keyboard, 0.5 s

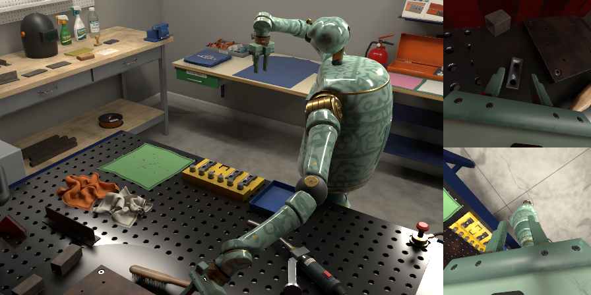R 183 660 2016, 0 100 1, 82 0 57, 42. L -95 962 886, -69 64 -34, -45 -2 89, 47. Base. Camera 1026, 0 47 88, 100 -1 0

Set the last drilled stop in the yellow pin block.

L> a1 f12 s1
